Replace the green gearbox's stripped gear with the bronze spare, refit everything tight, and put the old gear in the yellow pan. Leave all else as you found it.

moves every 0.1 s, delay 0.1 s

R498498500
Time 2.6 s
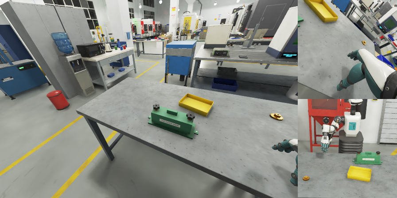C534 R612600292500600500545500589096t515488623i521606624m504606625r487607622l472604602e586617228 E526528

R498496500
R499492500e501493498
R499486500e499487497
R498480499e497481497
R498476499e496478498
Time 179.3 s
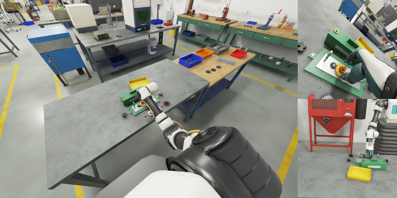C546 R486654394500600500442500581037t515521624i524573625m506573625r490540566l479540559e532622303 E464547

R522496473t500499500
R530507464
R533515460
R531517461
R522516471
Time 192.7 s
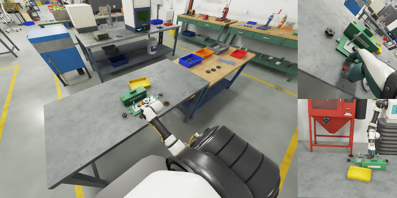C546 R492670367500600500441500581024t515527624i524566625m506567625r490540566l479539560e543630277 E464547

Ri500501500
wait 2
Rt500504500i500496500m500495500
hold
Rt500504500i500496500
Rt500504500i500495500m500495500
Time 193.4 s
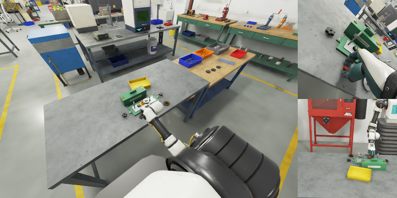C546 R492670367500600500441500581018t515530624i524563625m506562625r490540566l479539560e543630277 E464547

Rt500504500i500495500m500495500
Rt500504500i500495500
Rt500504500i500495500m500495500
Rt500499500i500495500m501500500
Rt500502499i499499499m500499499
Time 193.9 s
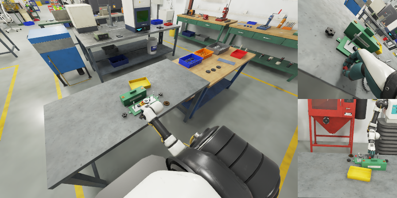C546 R492670367500600500441500581009t515534625i524557626m506557626r490540566l479539560e543630277 E464547

Rt501508498i499498499m500498498r500500498l500500498
Rt502512497m500496498r500500497
Rt501509498i499497499m500497499l501500497
Ri499495498m500496499r500500497l501501497
Rr500500497
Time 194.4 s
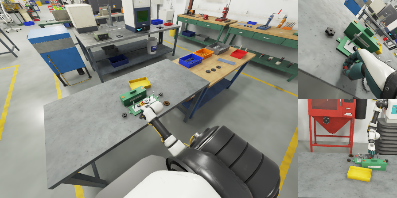C546 R492670367500600500441500581007t515535624i524558626m506558625r490540563l479539557e543630277 E464547

Rl500500498
Rr500500497l500500498
hold
R500498499i499496499r500501497l500501498
R499492500
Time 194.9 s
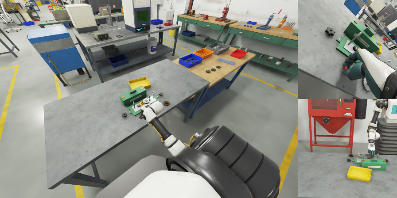C546 R492670367500600500441500581007t515535624i524557625m506557625r490540559l479540554e543630277 E464547

R499483500
R499468501r500501498l500501498
R500458504t500508497
R500458516
R500467529t500509497i499495498m499495498r499501499l500501499
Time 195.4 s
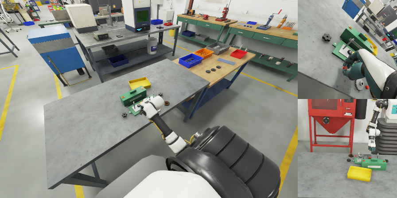C546 R492656369500600501441499581007t515535624i524557626m506557625r490542557l478541551e545629283 E464547

R500480543
R501491552r499502499
R501498556t501510497
R501500553i499495498r500501500
R500503539
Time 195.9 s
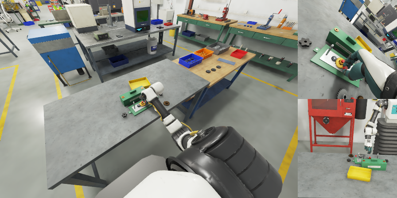C546 R493651393500600500441500581007t515535624i524557625m506557625r490543556l478542551e539621303 E464547

R500505524
R500504510
hold
hold
hold
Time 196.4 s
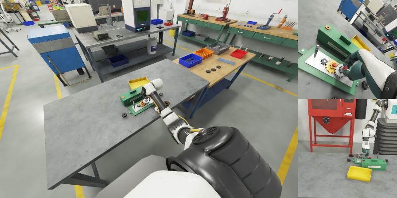C546 R493653400500600500441500581007t515535624i524557625m506557625r490543556l478542551e537618308 E464547

hold
hold
hold
R500498498
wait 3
R499500499500500499500
R499503499
R499504498501500498500t500510497m500495497
R500503498
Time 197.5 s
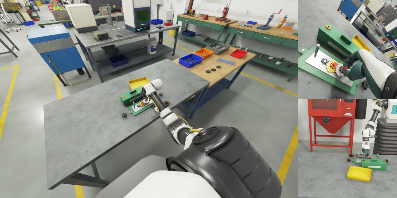C546 R493654400501600500441500581007t515535624i524557625m506557625r490543556l478542551e536619307 E464547

hold
R500499499
hold
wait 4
R500497499
hold
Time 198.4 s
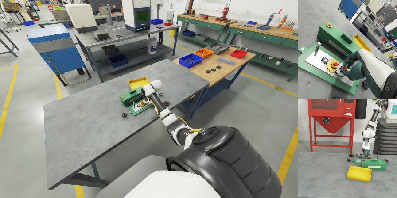C546 R493655400502600501441500581006t515535624i524557625m506556625r490543556l478542551e535619307 E464547

hold
hold
Rt501517494i498492497m500492496l501499501
Rt501523491i498489496m500489495
R500499498
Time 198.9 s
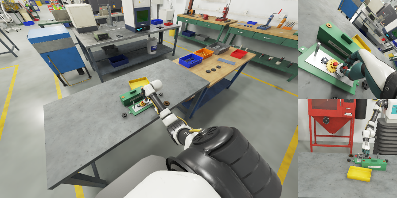C546 R493655400502600501441500581006t515536624i524557625m506556625r490543556l478541551e536619307 E464547

R499500499t502523491i498488496
R499501499m499488494l500501500
R499501499
R500502498
R500503498
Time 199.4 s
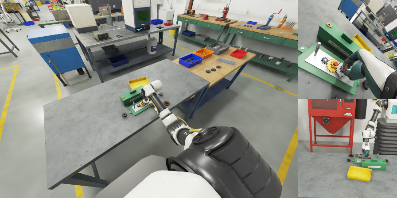C546 R493656400502600501441500581005t514536624i525555625m506556625r490543556l478542551e535619307 E464547

R500505499
R499507499
R499507498
R500507499
R500508499
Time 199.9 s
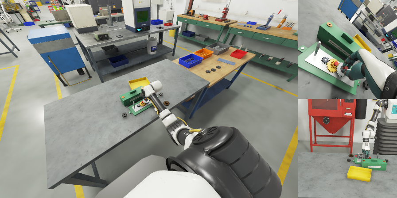C546 R493657401502600502441499581004t514536624i525555625m506556624r490543556l478542551e535619308 E464547

hold
Rt504524490m500490495
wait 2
R499505498
R499503498
R499500499
R499498499
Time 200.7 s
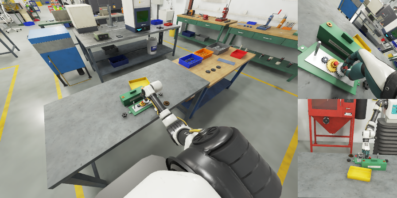C546 R493657401502600502441500581004t514536624i525555625m506556624r490543556l478542551e535619307 E464547

R499496499
R499495499
hold
hold
Rt503518493i497492496m499492496
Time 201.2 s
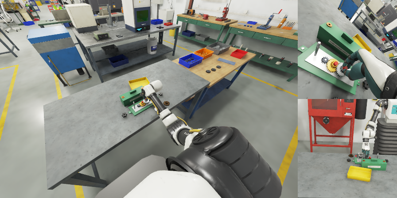C546 R493656400502600501441501581006t514535624i524556625m506556625r490543556l478542551e535619307 E464547

Rt501506498i499497499m500497499
Rt500499500i500501500m500501500
Rt500497500i501503500m501503500
Rt500496500i500505500m500505500
R500497498t501493500i500510500m500509500r500498503l501498503
Ri499508500m500507500r500499503l500499503
Rt501497500r500498506l500499504
